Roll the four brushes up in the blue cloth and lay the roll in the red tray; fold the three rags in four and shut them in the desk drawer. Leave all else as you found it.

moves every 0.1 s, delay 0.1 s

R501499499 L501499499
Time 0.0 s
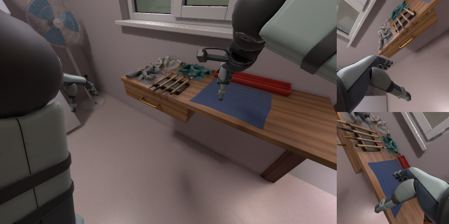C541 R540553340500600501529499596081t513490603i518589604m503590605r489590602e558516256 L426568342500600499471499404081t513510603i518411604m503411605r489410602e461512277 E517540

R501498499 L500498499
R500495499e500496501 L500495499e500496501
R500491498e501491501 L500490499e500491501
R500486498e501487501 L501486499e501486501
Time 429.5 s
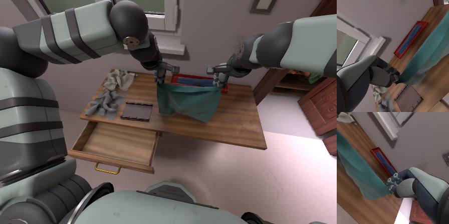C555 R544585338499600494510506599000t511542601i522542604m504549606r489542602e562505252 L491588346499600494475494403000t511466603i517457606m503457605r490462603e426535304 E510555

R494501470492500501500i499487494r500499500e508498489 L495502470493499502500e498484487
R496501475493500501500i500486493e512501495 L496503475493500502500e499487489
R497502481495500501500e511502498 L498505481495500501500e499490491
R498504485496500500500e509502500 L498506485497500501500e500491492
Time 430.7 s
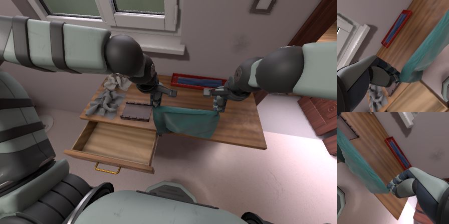C555 R540593317497597477510523597000t506542600i515543604m503551606r489541603e572507251 L488598325494597477476476406000t511465603i517457606m503457605r490462603e424524295 E510555

R503511516 L502510513502500500500
R503511516502500500500 L502509513502500499500
R502507510 L501506508
Ri501488494
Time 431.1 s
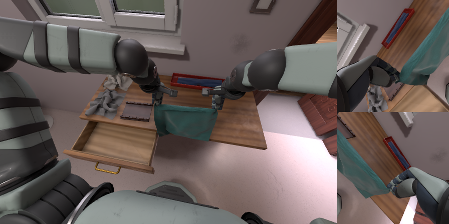C555 R541598324497598479510521597000t506542600i515542604m503551606r489541603e571509257 L489602331495598479476479405000t511465603i517457606m503457605r490462603e426526297 E510555

hold
hold
Ri498493496
R501500501 L501500501
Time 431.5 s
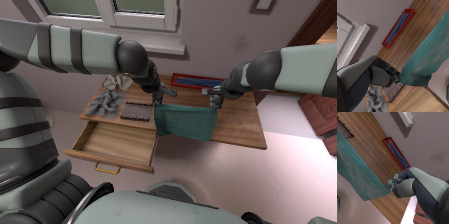C555 R542599325498598480510521597000t507543600i519538602m504551607r489541602e571510258 L489602331495598480476479405000t511465603i517457606m503457605r490462603e426526298 E510555

R502505508501500500500 L502504507502500500500
R503509516503500499500 L503508515503500500500
R504512522504500499500 L503511521503500499500
R505512526504500500500 L503511524504500499500
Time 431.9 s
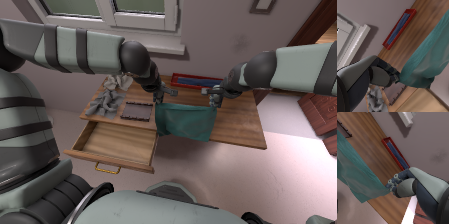C555 R542601329498598481510519598000t508543600i519538602m504551607r489541602e570511261 L490604335495598482476481405000t511465603i517457606m503457605r490462603e427527300 E510555

R505512527504500500500 L504511524504500499500
R505512526504500500500 L505511524504500499500
R505513525504500499500 L505511524504500499500
R505513525504500499500 L504512524504500499500
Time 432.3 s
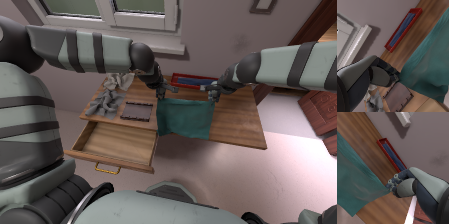C555 R544606340498599487510513599000t508543600i519538602m504551607r489541602e569516269 L491609346497599487476487404000t511465603i517457606m503457605r490462603e430531303 E510555

R505514525503500500500 L504513524503500499500
R504515524503500500500 L504514523503500500500
R504516523503500500500 L504514522503500500500e509516512
R505516523503500500500 L504515522503500499500
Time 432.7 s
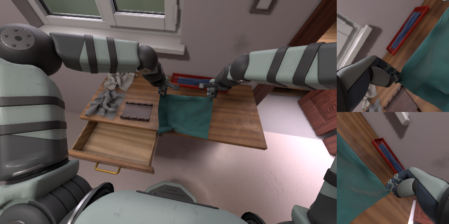C555 R546613351499600491510509599000t508543600i519538602m504551607r489541602e567522277 L493615357498600491476491403000t511465603i517457606m503457605r490462603e434536307 E510555

R505517523503500500500 L504515522503500499500
R504517522503500500500 L503515521
R504516521 L504514520502500500500
R504515520502500499500 L504514519503500499500
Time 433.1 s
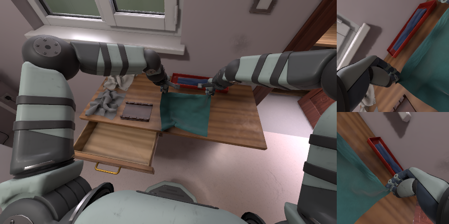C556 R548619361499600494510506599000t508543600i519538602m504551607r489541602e566530285 L495621365499600494476494403000t511465603i517457606m503457605r490462603e438542311 E510555

R503515519503500499500 L503514518
R503514518 L503513518502500500500
R504514517 L504512518
R504514517501500500500 L503512517502500499500
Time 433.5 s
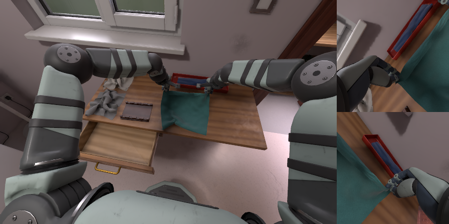C556 R550627371500600497511503599000t508543600i519538602m504551607r489541602e564539290 L497628375499600497476497403000t511465603i517457606m503457605r490462603e442548314 E510555

R503514516502500500500 L503512516
R502513515502500500500 L503512515
R502512514 L503511514501500500500
R503511513501500500500 L502510513502500500500
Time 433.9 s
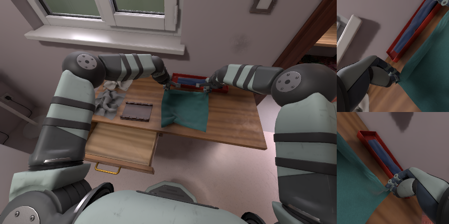C556 R551633378500600499511501599000t508543600i519538602m504551607r489541602e562547295 L498634383500600499476499403000t511465603i517457606m503457605r490462603e446554316 E510555

R502507507 L501506508
R501502501501500500500
hold
R500498498
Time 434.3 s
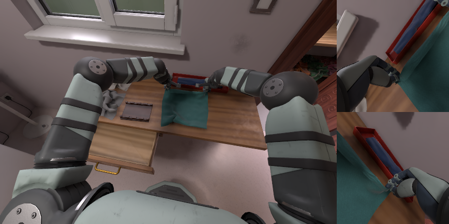C556 R552637382500600499511501599000t508543600i519538602m504551607r489541602e561552296 L499637387500600500476500403000t511465603i517457606m503457605r490462603e449557317 E510555

hold
R500498498 L500498498
R499489490499500500500 L499489490499500500500
R498476481498500500500 L498478481497500500500
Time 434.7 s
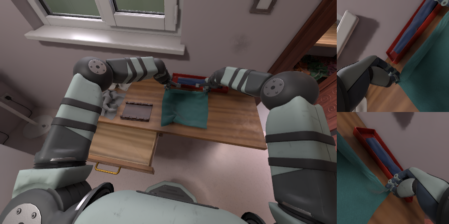C556 R552636382500600500511500599000t508543600i519538602m504551607r489541602e561552297 L499637387500600500476500403000t511465603i517457606m503457605r490462603e449557317 E510555

R497469474497500500500 L497471475497500501500
R498469472497500500500 L497471473497500501500e490480493
R499470473496500501500 L498472474496500501500e490483493
R499471474496500501500 L499473475496500501500
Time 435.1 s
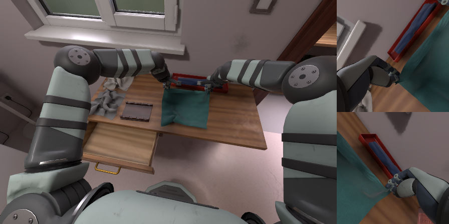C555 R551625373500600497511503599000t508543600i519538602m504551607r489541602e564539291 L498627378499600497476496403000t511465603i517457606m503457605r490462603e444548314 E510555

R498471474496500500500 L499473475496500501500
R499471473496500500500e507478481 L499473474496500501500
R499470471496500501500 L499472473496500501500
R500469471495500501500 L500471472495500501500
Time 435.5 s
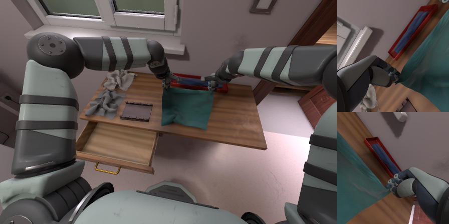C556 R550613362499600491511509599000t508543600i519538602m504551607r489541602e566527282 L497615367498600491476491403000t511465603i517457606m503457605r490462603e440539310 E510555

R500467471495500500500 L500469473495500501500
R500466471494500500500 L500469473494500502500
R501467470494500501500 L501469472494500502500
R501468470494500501500 L502470471494500502500
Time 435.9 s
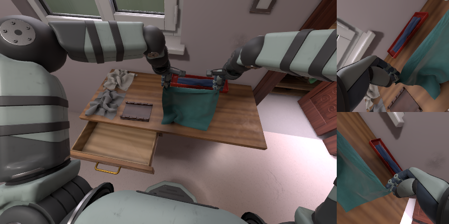C555 R550599349498599484511516598000t508543600i519538602m504551607r489541602e569518271 L497602356496599484476483404000t511465603i517457606m503457605r490462603e438531305 E510555

R501473469494500500500 L502474471494500501500
R501477469494500500500 L502479471494500501500
R500483468494500501500 L500485470494500502500
R499488465493500501500 L500490467494500502500e500488488
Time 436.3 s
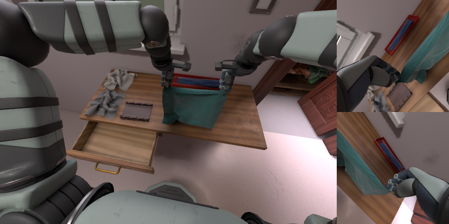C555 R551588336497597476510524596000t508543600i519538602m504551607r489541602e570511260 L498591343494597475476475406000t511465603i518457606m503457605r490462603e438524299 E510555

R499492461493500501500 L500493463494500501500e497489488
R499493459493500500500 L499494460494500501500
R498494460493500500500e511496479 L499495461493500502500
R498495463493500501500e516501485 L499496465493500502500t505476488
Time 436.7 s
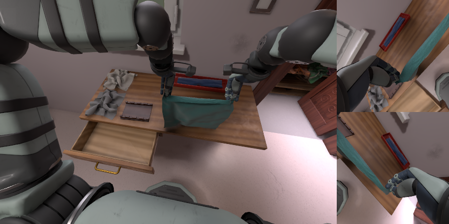C555 R550584320496594466510534594000t508543600i519538602m504551607r489541602e573507249 L498588328492594467477466409000t511465603i518457606m503457605r490462603e436519294 E510555

R499497471494500501500e517504492 L499498472494500502500e500491490
R499499480494500501500e514505500 L499500480494500501500e500492491
R498506487e513507507 L499507487e500499499
R498516492498500500500e514510511 L498516492e499506507
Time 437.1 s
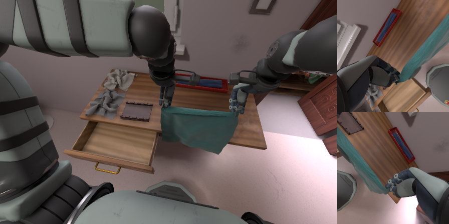C555 R550583308495591458510542590000t508543600i519538602m504551607r489541602e580508245 L497587316490591459478458412000t511465603i518457606m503457605r490462603e436516290 E510555

R498524495e517515517 L498524495
R499529496e516516519 L499529497
R500527497 L500527498
R500522499501499500500 L500522499
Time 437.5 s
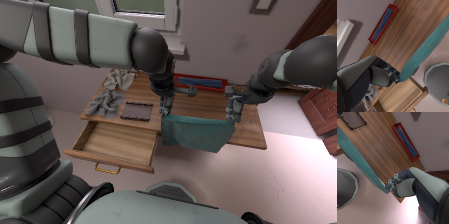C555 R549592305495590456510544589000t508543600i519538602m504551607r489541602e587513251 L497596314490590458478456413000t511465603i518457606m503457605r490462603e435519294 E510555

R499517502502500500500 L500517501501500500500
R500515505502500500500 L500515505502500500500
R501512508502500500500 L501513509502500499500
R502510511502500500500 L501510511502500499500
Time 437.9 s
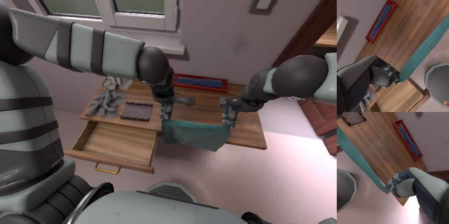C555 R550601307495591458510542590000t508543600i519538602m504551607r489541602e588516255 L497605315490590459478457412000t511465603i518457606m503457605r490462603e437522298 E510555

R501506508 L501505508
hold
hold
L499499498
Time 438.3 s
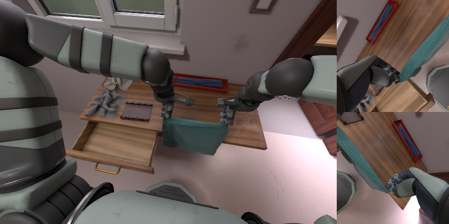C555 R550604310495591459510541591000t508543600i519538602m504551607r489541602e587517258 L498608318490591460478459412000t511465603i518457606m503457605r490462603e438524299 E510555

hold
hold
hold
R500499499
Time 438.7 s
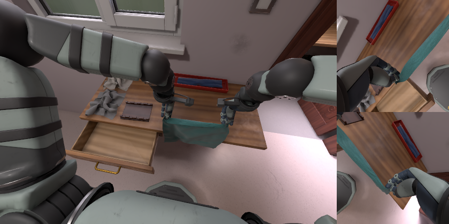C555 R550603310495591460510541591000t508543600i519538602m504551607r489541602e587517258 L498608318491591460478459411000t511465603i518457606m503457605r490462603e438524299 E510555

hold
hold
hold
hold
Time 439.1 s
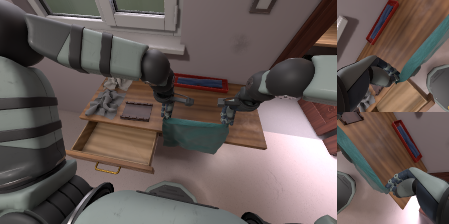C555 R550603310495591460510541591000t508543600i519538602m504551607r489541602e587517258 L498608318491591460478459412000t511465603i518457606m503457605r490462603e438524299 E510555

hold
hold
hold
hold
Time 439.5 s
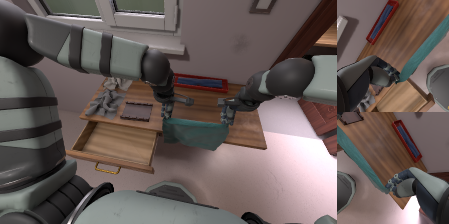C555 R550603310495591460510541591000t508543600i519538602m504551607r489541602e587517258 L498608318491591460478459412000t511465603i518457606m503457605r490462603e438524299 E510555

R501501507502500499500 L500501506503500500500
R503502516504500499500 L502502514505500499500
R503503520505500499500 L503503518505501499500
R503504521506500499500 L502504519505500499500
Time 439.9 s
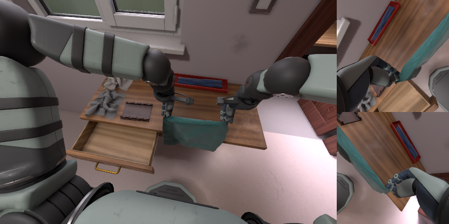C555 R551604314496592462510538592000t508543600i519538602m504551607r489541602e587518259 L498608321491593464477462410000t511465603i518457606m503457605r490462603e439524300 E510555

R503504521506500499500 L502504519505500499500
R504504520505500499500 L503504519505500499500
R504505521505500500500 L503504519505500499500
R504506522505500500500 L503504520506500499500
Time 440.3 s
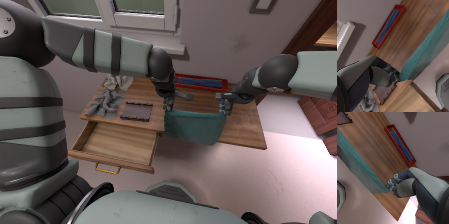C555 R553606323497595469510531595000t508543600i519538602m504551607r489541602e585519263 L500610330492595470477469408000t511465603i518457606m503457605r490462603e440526301 E510555

R504506523505500499500 L503505521505500499500
R504506523505500499500 L503506521505500499500e504511509
R504507524505500500500 L503506522505500499500e504511509
R504508524506500500500 L503507523505500498500
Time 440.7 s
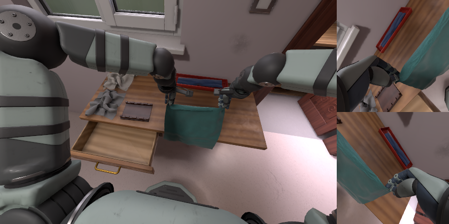C555 R554609333498597476511524596000t508543600i519538602m504551607r489541602e584522268 L501612339493597477476476406000t511465603i518457606m503457605r490462603e443529304 E510555

R504509524506500499500 L504507523505500498500
R504509524505500499500 L504508522505500499500
R504509524505500500500 L503508522505500499500
R504510523505500500500 L503509522505500499500
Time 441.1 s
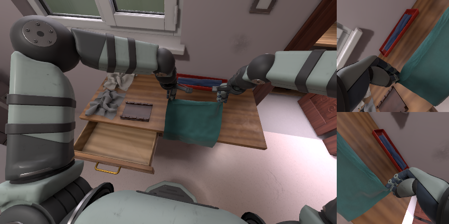C555 R556612343499598483511517598000t508543600i519538602m504551607r489541602e582526274 L503615349496598483476482405000t511465603i518457606m503457605r490462603e445533306 E510555

R504512523504500499500e498517516 L504509522505500499500
R504513523504500499500 L504511521504500499500
R504513523504500500500 L503512522504500499500
R504514522504500500500 L503513521504500499500
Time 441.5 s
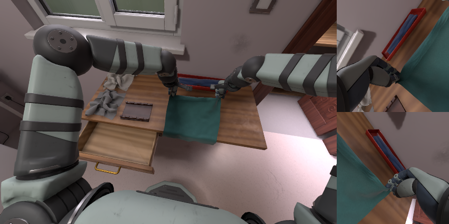C555 R558618355499599489511511599000t508543600i519538602m504551607r489541602e581533280 L505620360497599490476489404000t511465603i518457606m503457605r490462603e448537309 E510555

R504514521504500499500 L503513520504500499500
R503514520504500499500 L503513519504500499500
R503514519504500500500 L503512518503500499500
R503514517503500500500 L503512517503500499500
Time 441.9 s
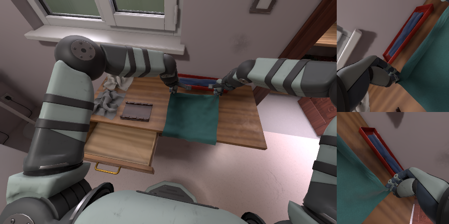C556 R560624365500600494511505599000t508543600i519538602m504551607r489541602e579539286 L507626369498600495476495403000t511465603i518457606m503457605r490462603e452543312 E510555

R503513516503500500500 L502512516
R502513515 L502511515502500499500
R502513515502500500500 L502511514
R502513514 L502511514502500500500
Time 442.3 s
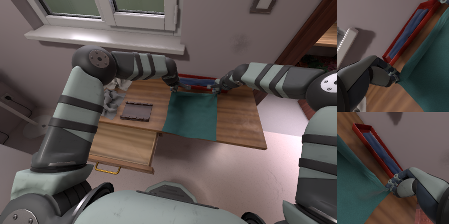C556 R561629372500600498511502599000t508543600i519538602m504551607r489541602e577546290 L508631376499600498476497403000t511465603i518457606m503457605r490462603e455549314 E510555

R502512513502500499500 L502511513
R502511510 L502511511502501500500
R501507505501500500500 L500506506
R500502501 L500501501501500499500
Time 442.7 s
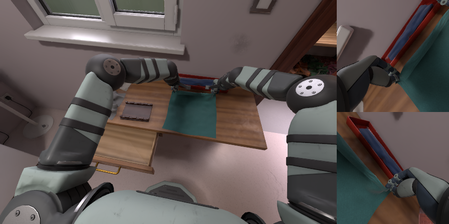C556 R563636379501600500511500599000t508543600i519538602m504551607r489541602e574553294 L509637383499600500475500403000t511465603i518457606m503457605r490462603e459555315 E510555

hold
hold
hold
R499491494499500500500 L498493494498500501500
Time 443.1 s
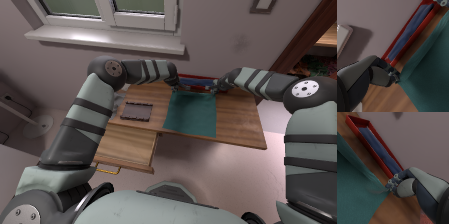C556 R563637379500600500511500599000t508543600i519538602m504551607r489541602e574554294 L509638383500600501475501403000t511465603i518457606m503457605r490462603e459556316 E510555

R497483489497500500500 L497486489497500501500
R496480484497500500500 L496482485497500501500
R496483482496500501500 L495485483496499501500
R496487482496500501500 L496490483495499501500
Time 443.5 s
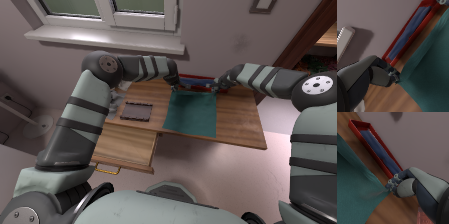C556 R562632375500600497511503599000t508543600i519538602m504551607r489541602e575548292 L508633380499600497475497403000t511465603i518457606m503457605r490462603e457551314 E510555

R496490481495500500500 L497495483495500501500e494496499
R496492478494500500500 L496497481495500501500
R495493475494500501500 L495498479494500501500
R494494473494500501500 L495498477494500501500
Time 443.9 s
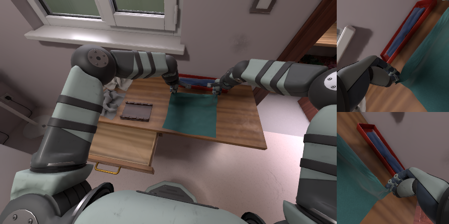C556 R560628369499600491511509599000t508543600i519538602m504551607r489541602e576542288 L507631373498600491476491403000t511465603i518457606m503457605r490462603e454548314 E510555

R495495472494500501500 L496499476494500502500
R495498473493500501500 L496499477494500502500
R496500473493500500500e505496495 L496500478493500502500
R495503474493500500500 L495504479493500502500
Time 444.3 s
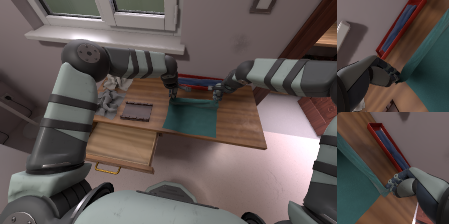C555 R558626356498598481511519598000t508543600i519538602m504551607r489541602e579537285 L505630363495598482476481405000t511465603i518457606m503457605r490462603e452544313 E510555

R495507474494500501500 L496507480494500501500
R495510475494500501500 L496509480494500501500
R495511476493500501500 L496510481493500502500
R495512478493500500500 L496510482494500502500
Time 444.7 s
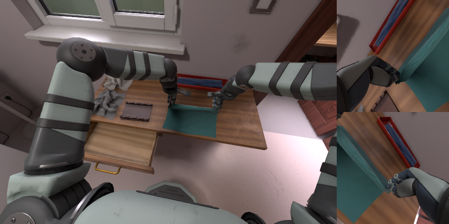C555 R556629345497596472510528595000t508543600i519538602m504551607r489541602e581536283 L504633354493596472477471407000t511465603i518457606m503457605r490462603e451544312 E510555

R496512480494500500500 L496510483494500501500
R496512481494500501500 L496510484494500501500t505476488
R496512482494500501500 L497510485495500501500
R497513483495500501500 L498510486495500501500m501509496
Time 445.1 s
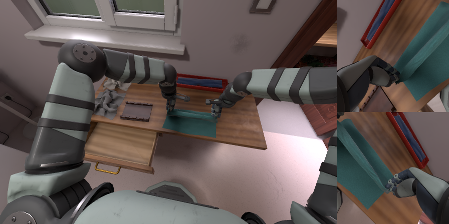C555 R555634336496593463510537592000t508543600i519538602m504551607r489541602e582537283 L502637347491593463477462410000t511465603i518457606m503457605r490462603e451545313 E510555

R497512484495500500500 L497510487495500501500
R497511486495500500500 L497510488495500502500i498519491
R497510488496500501500 L497508490496500502500t505475488
R498509490497500501500 L498507491497500501500
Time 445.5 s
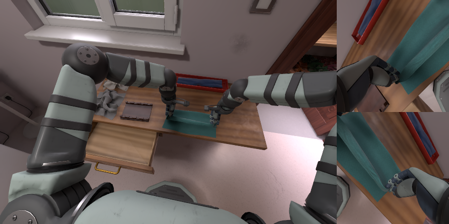C555 R553639330496590457510543590000t508543600i519538602m504551607r489541602e581539284 L501641342490590458478456413000t511465603i518457606m502458605r490462603e451547314 E510555

R499508491497500500500 L499506491497500500500t505475487
R498507492497500500500 L498505493497500500500m503509495
R498506493497500500500 L498504495497500501500
L499503496t504475487
